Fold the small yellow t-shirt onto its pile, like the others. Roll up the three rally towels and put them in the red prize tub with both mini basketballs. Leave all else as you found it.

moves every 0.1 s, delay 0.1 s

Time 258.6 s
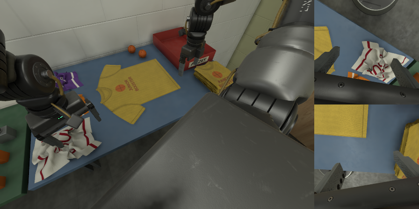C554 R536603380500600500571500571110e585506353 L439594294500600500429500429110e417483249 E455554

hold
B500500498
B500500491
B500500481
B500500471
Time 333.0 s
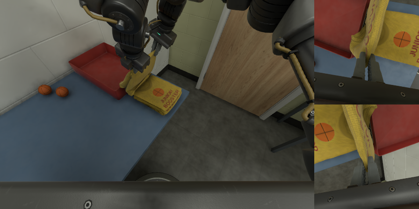C555 R496590387470594519423465553007e560519328 L476590357486590541580534451007e435496316 E500554

R516515489 L517515489501500501500
R511510492500500501500 L511510492
hold
hold
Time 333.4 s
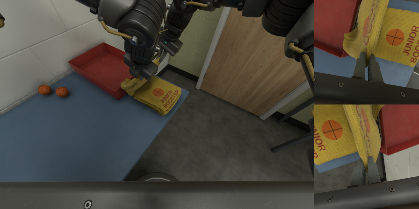C555 R501594383469593519423464553007e568522329 L481594354485590541580536451007e440499317 E500554

hold
L499500500
hold
hold
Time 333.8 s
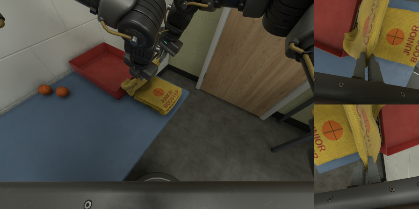C555 R501594383469593519423464553007e568522329 L481594354485590541580535451007e441499317 E500554

R501500501 L501500501
hold
hold
hold
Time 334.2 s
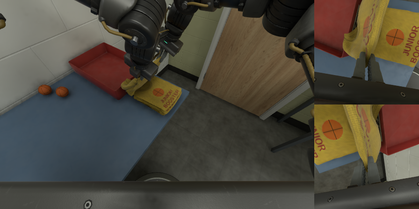C555 R501594384469593519423464553007e568522329 L481594354485590541580535451007e441499317 E500554

hold
R506506495 L506506495
R512513492501500500500 L512513492500500501500
R516518490501500501500 L516518490
R516518490 L516518490
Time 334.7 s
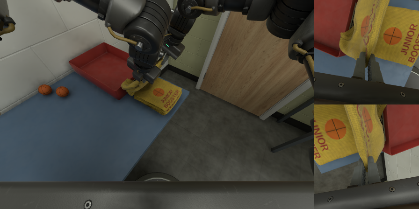C555 R505599381469593520423464553007e574524329 L485599352485590541580536451007e446501319 E500554

R515518490 L514518490501500501500
R513518490 L512518490
R513518491 L513519490
R514518490500500501500 L514518490
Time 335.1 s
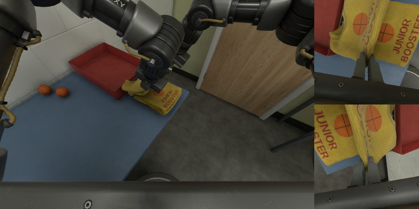C555 R510606377469593520423463553007e582528329 L490606348484589542579537452007e454507320 E500554

R515519490 L515518490e521511500
R515518490 L515518490
R514519490 L515518490
R514518490 L514518490
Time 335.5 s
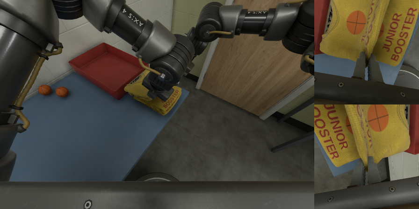C555 R516613374468593520424462553007e589533328 L496614344484589542579537452007e462512320 E500554

R513517490 L513517491
R513514492 L512515491
R511511493 L510511492
R509510493 L509509493
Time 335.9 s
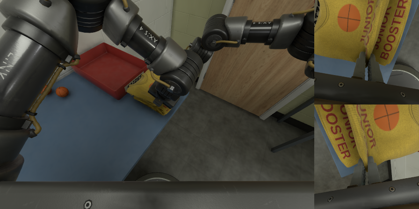C555 R521620370468593520424462553007e594537327 L501620340484589542579537452007e468517320 E500554

R507508494 L508508495
R507507495 L507507495
R506505497 L506505496
R506504497 L506505496
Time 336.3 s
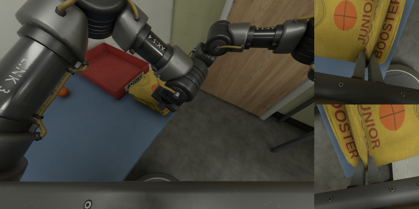C554 R524622368468592520424462553008e598539326 L503622339483589542579538452008e472519319 E500554

R504503498
hold
hold
hold
hold
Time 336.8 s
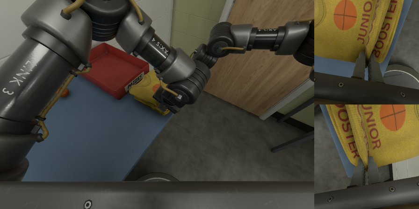C554 R525622368467592520424462553008e599539326 L504622338483589543579538452008e473520319 E500554

hold
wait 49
R501501500499500499504 L502501499499500499510
R501500500500500499516e498494500 L502500499499500499516
R501497500 L502498499
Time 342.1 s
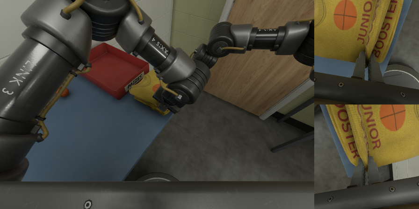C554 R525622368468593520424462553014e598538326 L504622338483589542579538452017e473519319 E500554

R500493500500500500509 L500494500499500499505
R500490499499500499500 L500490500
R501489498499500498505 L500488499499500499506
R502485498499500498500 L502486497499500498500
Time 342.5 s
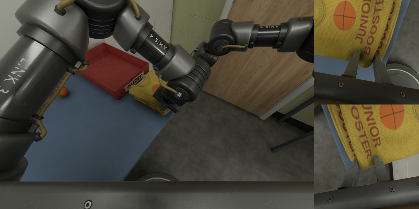C555 R525620367468593519424463553035e598535325 L505620338484590542580536452035e471517319 E500554

R504483498498500497505 L503483496498500497505
R503481498497500497500 L502481496498501497500
R502480498497500496504 L501480496498501497504
R501480500498500496500 L499481497497501497500
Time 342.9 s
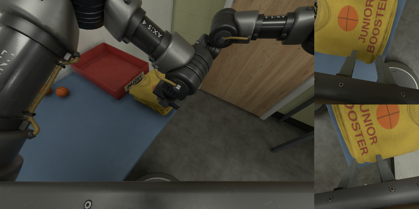C555 R526613367472594517422467554044e596530325 L505613336488591539580532450044e466512318 E500554

R501479502498500496504 L498480497497500496504
R502480503497500496500 L495480496496500497500e480483498
R502479504497500496504 L494479496496500497504e480482497
R503478505497500496500 L492478495496501497500
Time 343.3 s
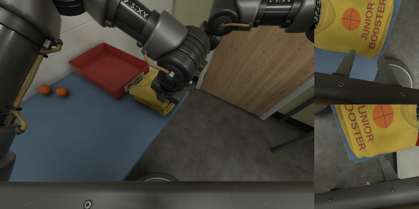C555 R527605367477596513421474555052e592523324 L504605335492593535582526449052e459505317 E500554

R504477507497500496504 L491477494495501497504
R504477509497500495500 L489477494495500497500
R504478509497500495500 L489478495495500497500
R502485506 L493486497496500498500
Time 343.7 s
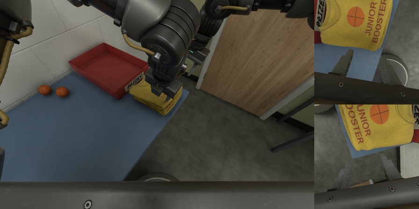C555 R528596370483598509419481556056e586516324 L501596333496595530582520447056e448499317 E500554

L497494499
hold
hold
hold
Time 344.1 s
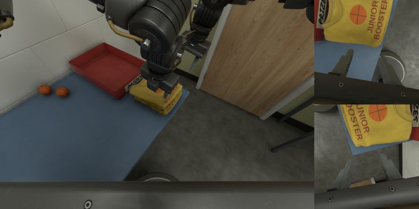C555 R529593371485598508419483556056e584515324 L499593333498596527582517446056e446499317 E500554

hold
hold
R499500499 L498500499
hold
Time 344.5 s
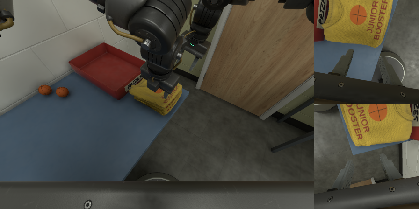C555 R529593371485598508419483556056e585516324 L499593333498596527582517446056e447499317 E500554

R499500500
R499500500 L500500500
hold
hold
